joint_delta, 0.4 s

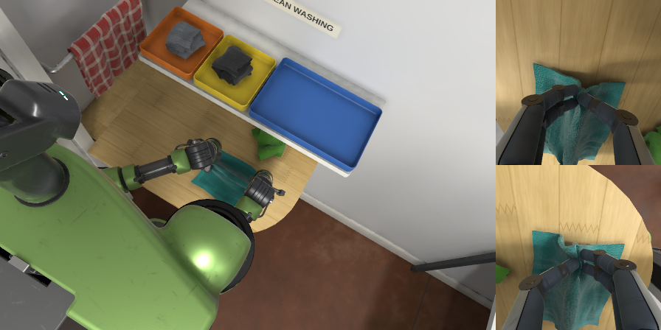R joints 3 -17 113 10 -58 164, 421 -227 57, 0 -1 -100, -99 -17 0, 0, tips 0 -7 141, 12 10 144, -12 10 144. L joints -41 -2 100 -28 -68 -133, 428 -18 57, 0 0 -100, 100 3 0, 0, tips 0 8 141, 12 -8 144, -12 -8 144. Torso joints 708. Base. Camera 15 -260 1284, 37 9 -93, 50 -86 11

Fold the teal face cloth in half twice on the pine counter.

R502502582494416513499t500520489i500481491m500482491 L498503580512424461500t500480488i500517492m500517492 B500500500
